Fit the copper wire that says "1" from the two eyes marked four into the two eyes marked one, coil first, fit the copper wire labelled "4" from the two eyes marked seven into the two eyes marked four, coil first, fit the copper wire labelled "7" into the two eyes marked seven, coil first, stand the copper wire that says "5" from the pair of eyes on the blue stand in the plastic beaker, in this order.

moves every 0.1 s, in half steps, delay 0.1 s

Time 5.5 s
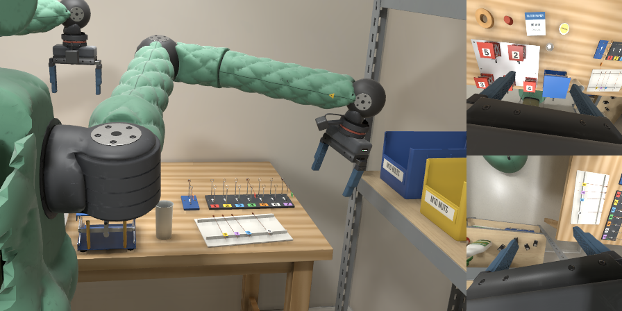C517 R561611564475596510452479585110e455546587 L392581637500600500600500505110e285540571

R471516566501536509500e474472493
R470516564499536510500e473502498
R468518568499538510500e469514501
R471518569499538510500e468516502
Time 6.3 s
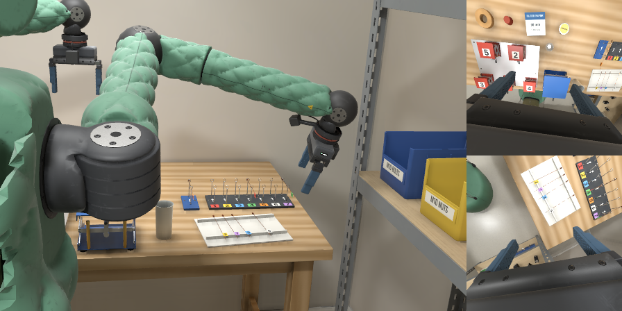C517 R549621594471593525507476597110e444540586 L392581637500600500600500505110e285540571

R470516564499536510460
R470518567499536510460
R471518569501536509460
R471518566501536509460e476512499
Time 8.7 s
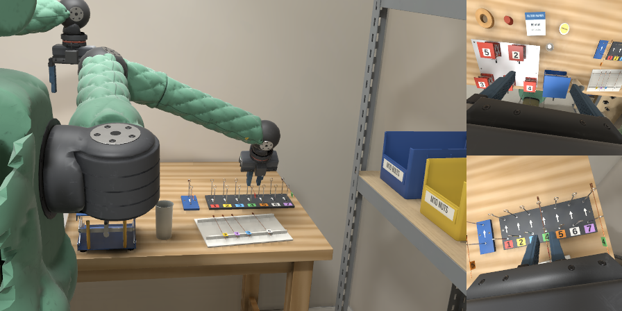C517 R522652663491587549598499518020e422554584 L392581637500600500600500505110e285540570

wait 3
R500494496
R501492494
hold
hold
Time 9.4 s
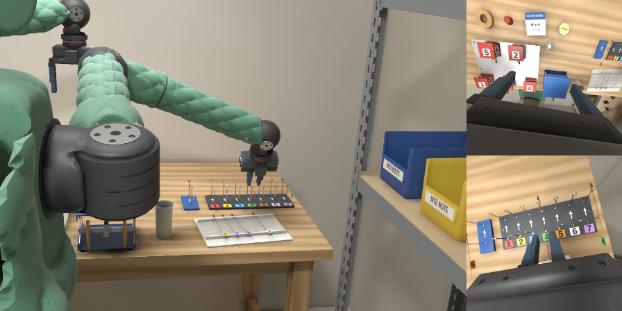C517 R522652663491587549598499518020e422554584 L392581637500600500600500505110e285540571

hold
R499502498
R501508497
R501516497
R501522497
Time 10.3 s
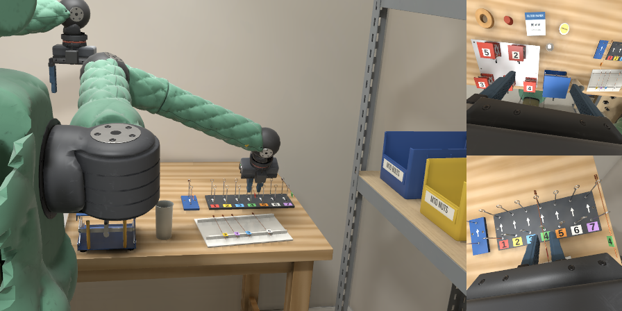C517 R522658662491587549598499518020e423557585 L392581637500600500600500505110e285540571

hold
R499498498500500500480
hold
hold
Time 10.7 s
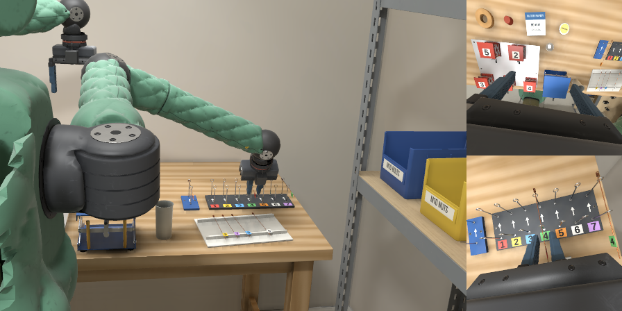C517 R522659662491587549598499518016e424557585 L392581637500600500600500505110e285540571

hold
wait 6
R501494497
R501490497
R501492494
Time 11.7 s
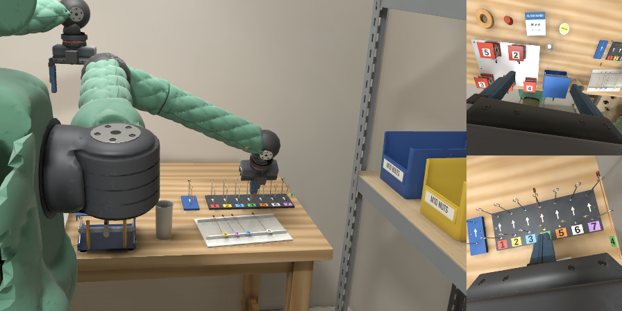C517 R522659662491587549598499518000e424557585 L392581637500600500600500505110e285540571

R501494490
R502496482
R504496476
R505498471
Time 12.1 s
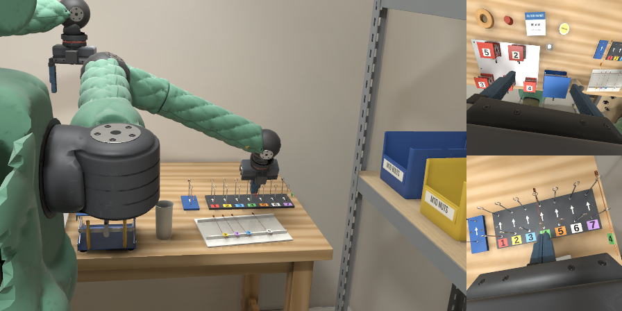C517 R523658661491587549598499518000e423557585 L392581637500600500600500505110e285540571

R505496468
R508496464
R507496460
R507498460
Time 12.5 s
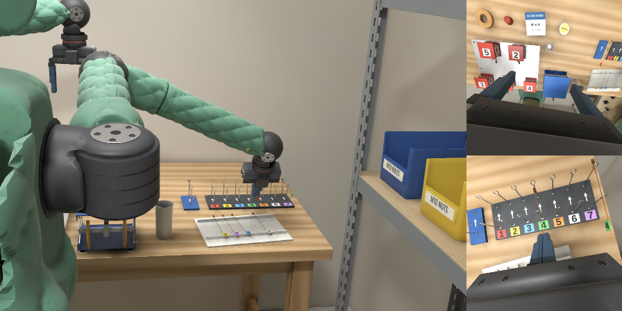C517 R524658654491587549598499518000e422556585 L392581637500600500600500505110e285540571

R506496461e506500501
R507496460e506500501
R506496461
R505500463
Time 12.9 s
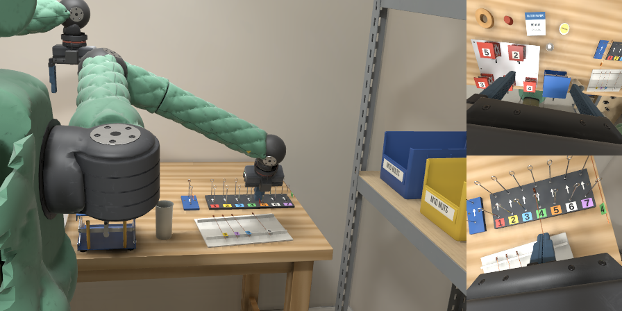C517 R525658646491587549598499518000e422554584 L392581637500600500600500505110e285540570

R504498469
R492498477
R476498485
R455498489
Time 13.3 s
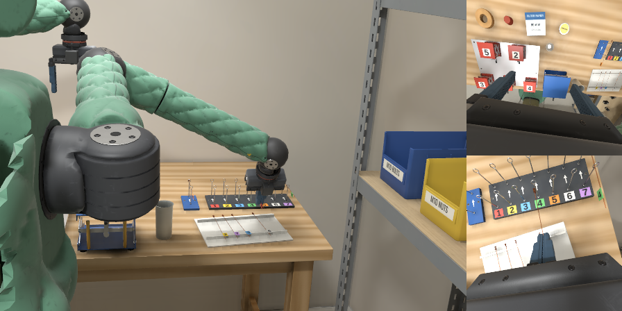C517 R526658640491587549598499518000e421554584 L392581637500600500600500505110e285540570

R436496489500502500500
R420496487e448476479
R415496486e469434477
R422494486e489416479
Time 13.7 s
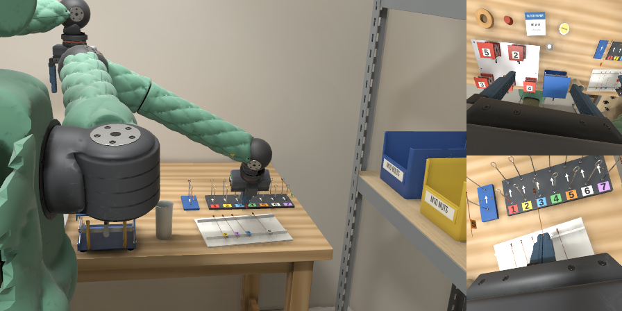C517 R513659638492587549598499518000e410551580 L392581637500600500600500505110e285540571

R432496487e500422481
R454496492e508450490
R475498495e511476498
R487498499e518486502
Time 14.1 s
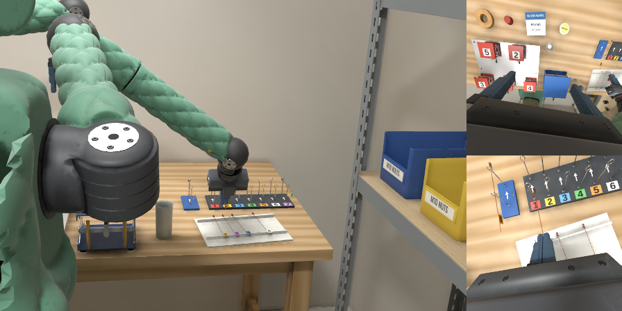C517 R499658635492587549598499517000e408534575 L392581637500600500600500505110e285540571

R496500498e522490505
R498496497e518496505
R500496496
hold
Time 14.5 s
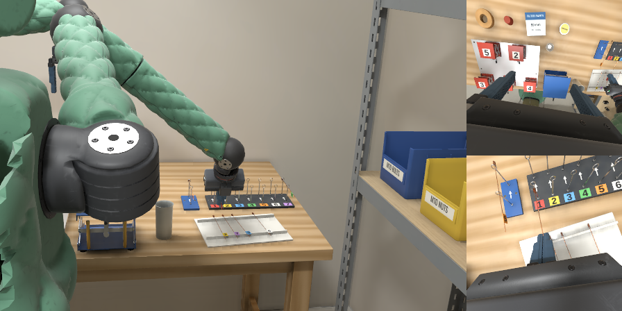C517 R496658636492587549598499518000e410529574 L392581637500600500600500505110e285540571

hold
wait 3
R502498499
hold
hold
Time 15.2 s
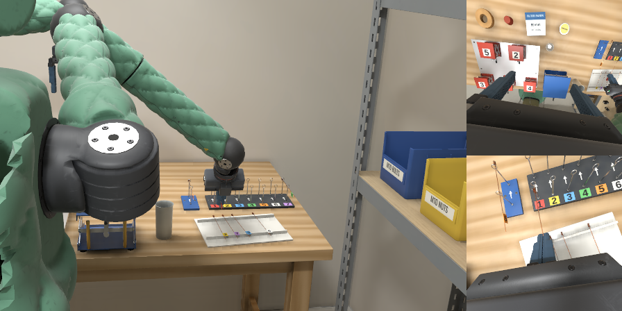C517 R497658636492587549598499518000e410529574 L392581637500600500600500505110e285540571

R501498497
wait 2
R502500499
R502502499
R499500503
R498498508
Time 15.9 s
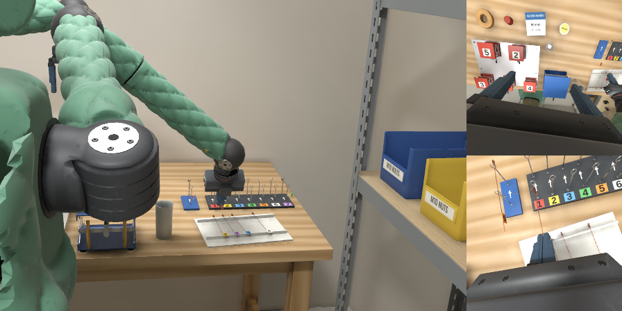C517 R497659636492587549598499518000e410529575 L392581637500600500600500505110e285540571

R499496513
R498498516
R497498521
R496498527
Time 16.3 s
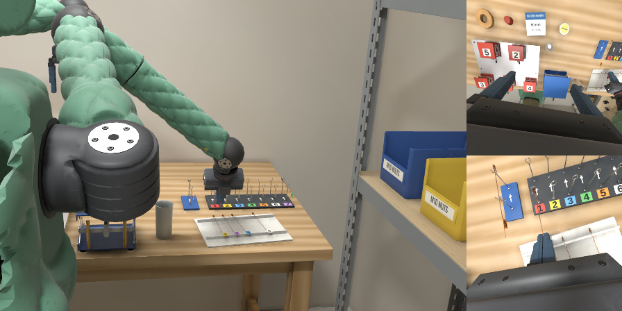C517 R496659639492587549598499518000e410530575 L392581637500600500600500505110e285540571

R495496529
R495496529
R493496530
R494496528
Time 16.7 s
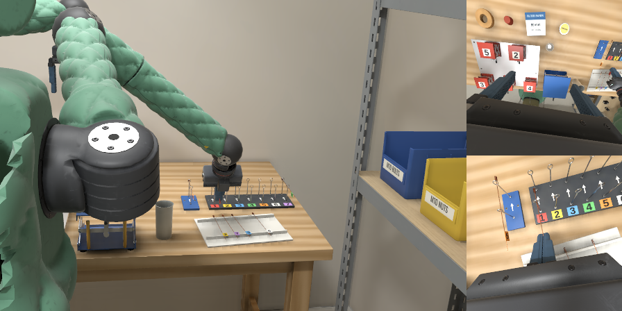C517 R495659646492587549598499518000e411531575 L392581637500600500600500505110e285540571

R495496529
R496498527
R495498529
R494498528
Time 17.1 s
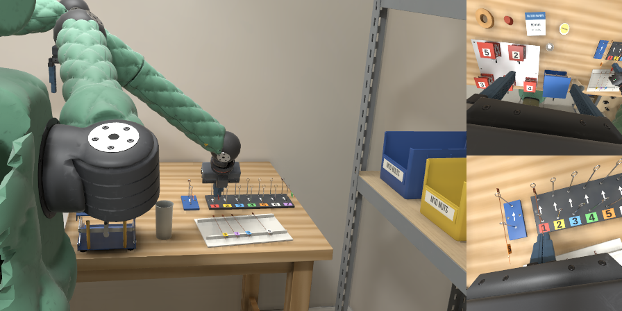C517 R494659653492587549598500518000e411532576 L392581637500600500600500505110e285540571

R496498524
R498498518
R498500511
R499500503e515514509
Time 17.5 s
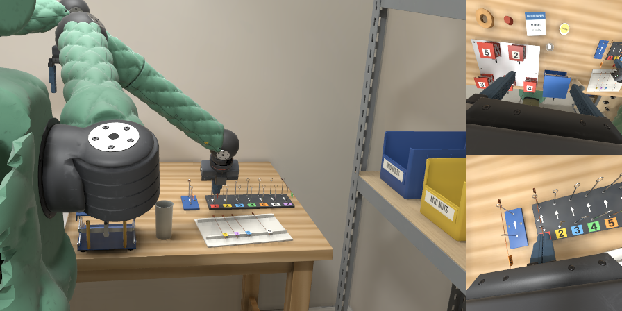C517 R493659658492587549598499518000e412533577 L392581637500600500600500505110e285540571

R500500500
hold
R501498497
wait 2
R501498497500500500520
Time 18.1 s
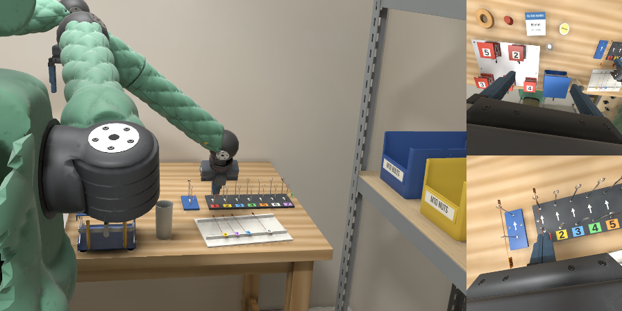C517 R493660658492587549598499518000e413533577 L392581637500600500600500505110e285540571

hold
hold
hold
hold
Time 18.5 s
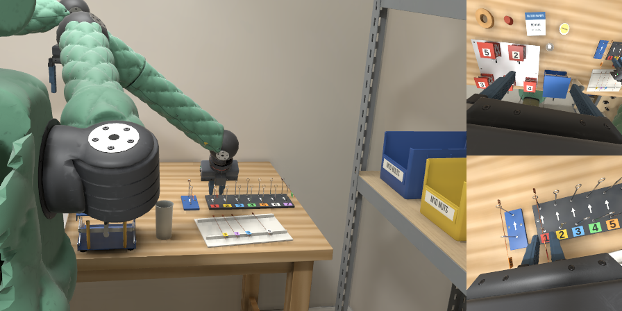C517 R493660658492587549598499518020e413533577 L392581637500600500600500505110e285540571

hold
R501486497
R503476498
R512468500
R524466501
R544476505
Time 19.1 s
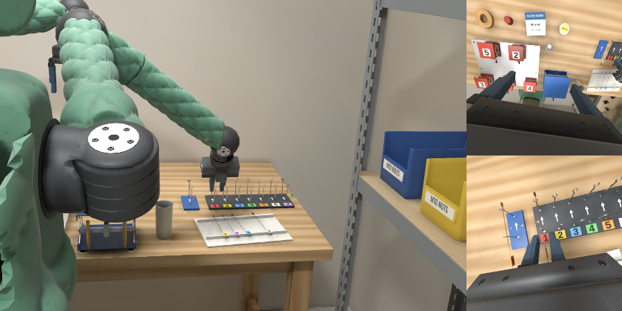C517 R494656658492587549598499518020e413531576 L392581637500600500600500505110e285540571

R562490508501500502500
R579498511e574524531
R590498514e584526531
R594500513e583532530
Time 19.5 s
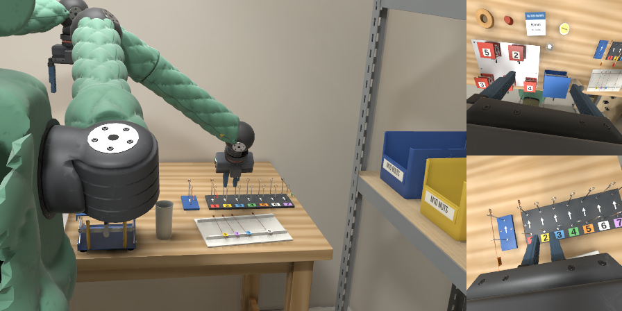C517 R506653660491587549598500518020e422531579 L392581637500600500600500505110e285540571

R593500511e582538528
R594496513e585536524
R591496512e568556525
R592498514e560576526
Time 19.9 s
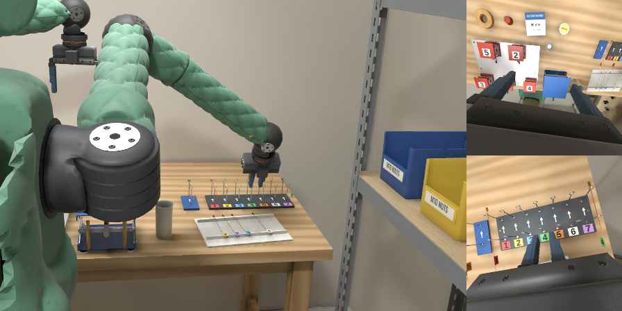C517 R526654664491587549598500518020e439534584 L392581637500600500600500505110e285540570

R585500514
R579500511
R566498507
R544496505
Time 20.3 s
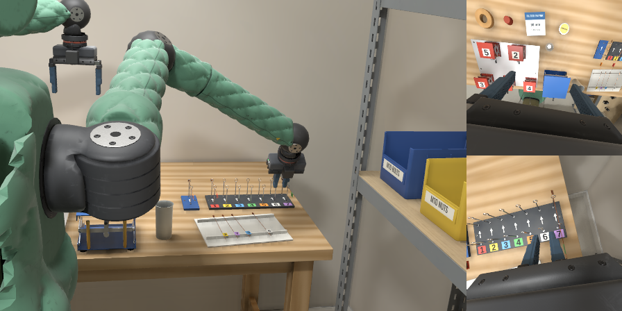C517 R545654667491587549598500518020e452544587 L392581637500600500600500505110e285540571

R523494502
R509494499
R503494498
hold
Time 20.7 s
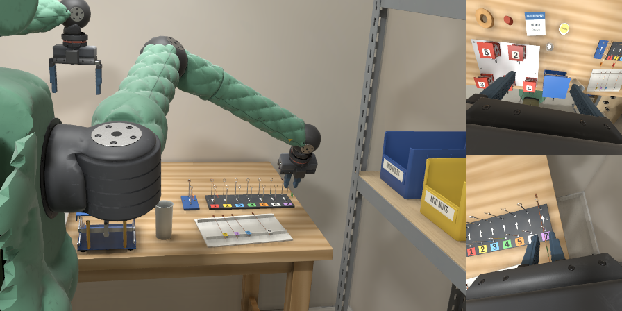C517 R552654668491587549598500518020e458546587 L392581637500600500600500505110e284540570

hold
hold
hold
hold
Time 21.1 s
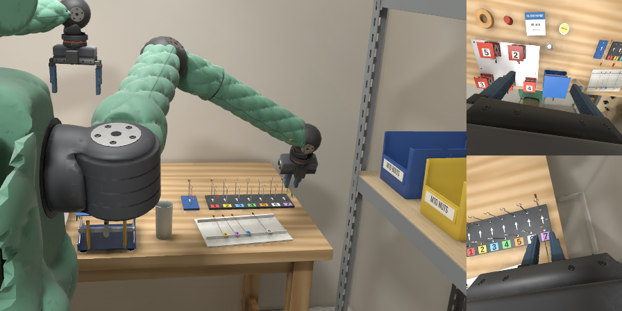C517 R552654668491587549598500518020e458546587 L392581637500600500600500505110e285540571

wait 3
R494494499
hold
R494494499
hold
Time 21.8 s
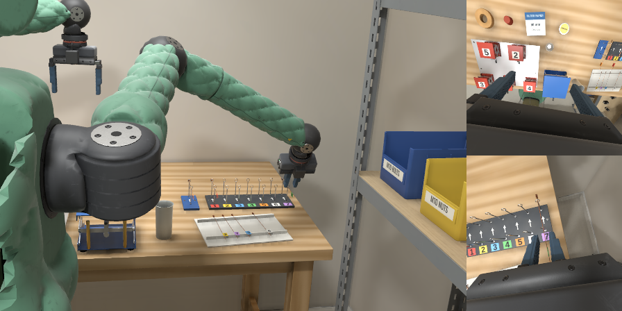C517 R552654668491587549598500518020e457546587 L392581637500600500600500505110e285540570

hold
R501502497
R501510497
R500516496
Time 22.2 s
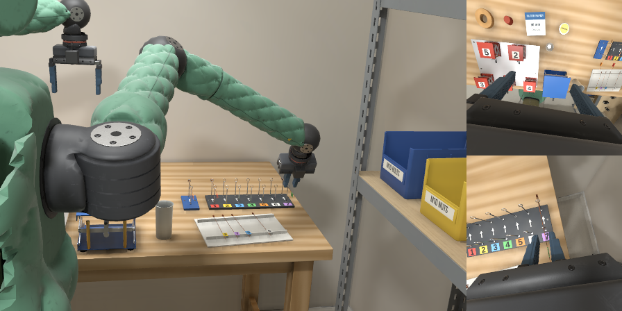C517 R552655668491587549598500518020e457546588 L392581637500600500600500505110e285540571

R498518497e518528505
R499514498e517524504
R499506498e512526504
Re508526505
